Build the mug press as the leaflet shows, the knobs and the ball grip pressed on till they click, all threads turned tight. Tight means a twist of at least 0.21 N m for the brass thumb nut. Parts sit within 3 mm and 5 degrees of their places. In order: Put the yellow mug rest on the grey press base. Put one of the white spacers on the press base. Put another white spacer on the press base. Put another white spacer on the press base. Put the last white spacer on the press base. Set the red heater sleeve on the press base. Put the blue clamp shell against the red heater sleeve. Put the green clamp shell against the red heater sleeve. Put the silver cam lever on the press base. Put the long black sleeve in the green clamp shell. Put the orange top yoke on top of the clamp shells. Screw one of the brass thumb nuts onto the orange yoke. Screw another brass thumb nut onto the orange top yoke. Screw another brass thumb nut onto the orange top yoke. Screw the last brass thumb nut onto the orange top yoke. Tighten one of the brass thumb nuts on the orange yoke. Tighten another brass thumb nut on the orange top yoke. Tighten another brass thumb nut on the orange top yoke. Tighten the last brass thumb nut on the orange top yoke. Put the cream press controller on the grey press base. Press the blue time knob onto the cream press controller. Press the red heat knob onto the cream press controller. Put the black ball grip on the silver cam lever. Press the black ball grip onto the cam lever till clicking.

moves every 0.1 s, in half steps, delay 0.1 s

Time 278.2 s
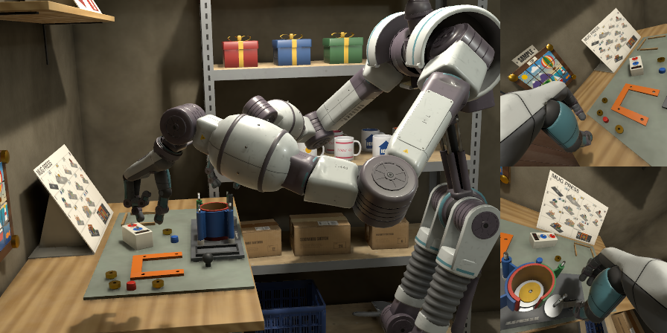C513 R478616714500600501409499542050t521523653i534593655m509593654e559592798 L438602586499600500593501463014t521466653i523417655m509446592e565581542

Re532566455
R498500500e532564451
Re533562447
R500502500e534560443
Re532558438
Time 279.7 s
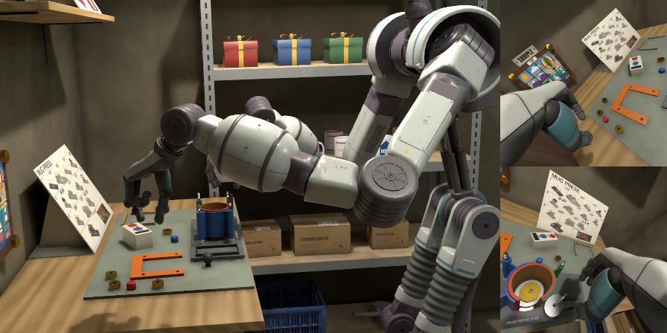C513 R478616714500600500409500542050t521522653i534593655m509593654e580627756 L438602586499600500593501463014t521466653i523417655m509446592e565581541

hold
R501496533500496500500t500501500i500499500m500499500
R501492567500490500500t500505500i500496500m500496500
R503494602500484500500i500495500m500495500
R505504616500482500500t500505500i500495500m500495500
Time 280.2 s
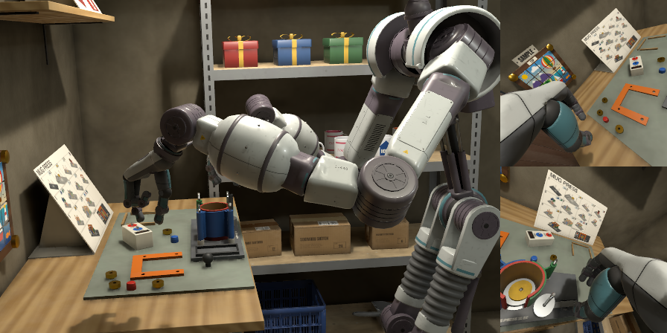C513 R478615722500600501407500538045t521525653i534590655m509591654e582626760 L438602586499600500593501463014t521466653i523417655m509446592e565581541

R504514622500482500500t500504500i500495500m500495500
R505520618500482500500t500502500i500499500m500499500
R504532612500482500500t500505499i500497499m500498499e568474582
R503544604500484500500t500502500i500499500m500499500e569476572
R503556580500488502500t500502500i500498500
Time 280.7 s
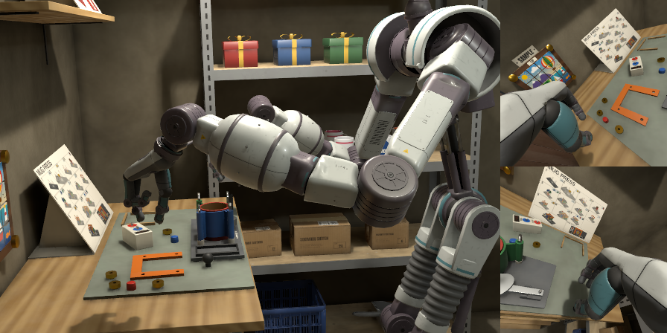C513 R479621755500600501402500521033t522531653i534585654m509585654e600620786 L438602586499600500593501463014t521466653i523417655m509446592e565581542

R504560549t500499500i500500501
R501540520500498500500
R499514506
hold
hold
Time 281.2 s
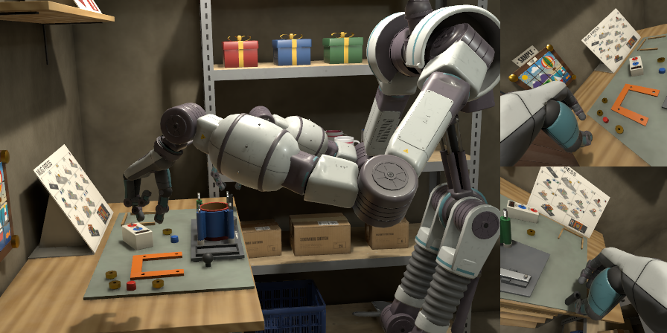C513 R480630762500600501402500518034t521531653i534585655m509585654e606620789 L438602586499600500593501463014t521466653i523417655m509446592e565581542

R500522498
R500542498
R502552498
R500542498500500502500
R500526498
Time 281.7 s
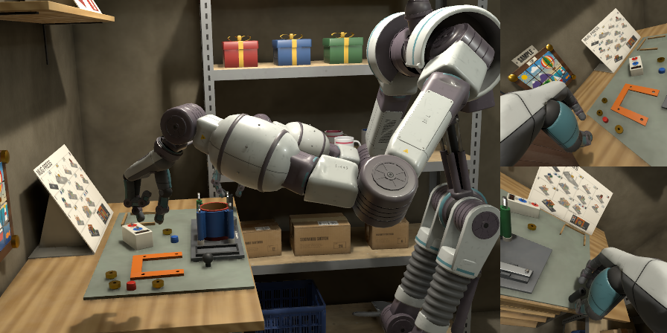C513 R480638761500600501402500518034t521530653i534585655m509585654e610621787 L438602586499600500593501463014t521466653i523417655m509446592e565581542

R500510500
hold
hold
Rt500501500i500496499m500499500
Rt500504500i500493499m500495500
Ri500494500
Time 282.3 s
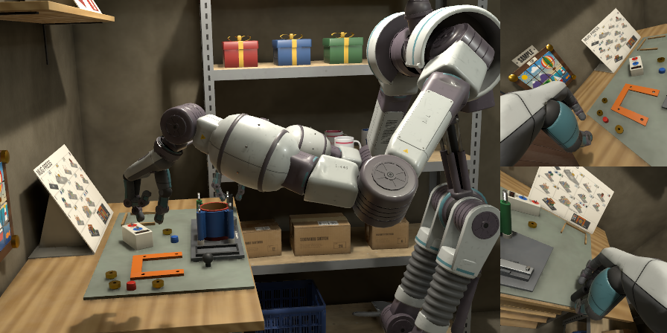C513 R480640761500600501402500518030t522532653i534581654m509584654e611621786 L438602586499600500593501463014t521466653i523417655m509446592e565581542

Rt500504500i500496500m500495500
Rt500504500i500496500m500495500
Ri500495500m500495500
Rt500504500i500495500m500495500
Rt500504500i500495500m500495500
